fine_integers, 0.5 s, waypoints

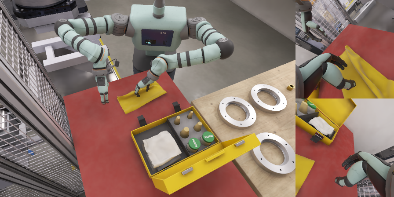R 556 -233 123, 0 0 -100, 99 14 0, 34, tips 13 16 104, 18 62 105, 4 63 105. L 446 -67 40, 0 0 -100, -55 84 0, 44, tips 13 -11 105, 18 -67 106, 3 -68 106. Base. Camera 1039 -32 792, -59 0 -81, -5 100 3
55594,-23264,12307,20625,23695,17,3378,1299,1610,10446,1752,6236,10513,357,6261,10518,44551,-6671,4005,8994,-30068,-32,4368,1287,-1115,10473,1780,-6716,10558,323,-6771,10555,0,0,0

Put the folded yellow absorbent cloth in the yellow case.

55592,-23273,12305,20625,23697,22,3406,1264,1537,10436,1748,6237,10514,355,6253,10521,44399,-7093,1462,9384,-29941,-53,4404,1298,-1084,10475,1777,-6736,10559,326,-6783,10555,-5,0,0
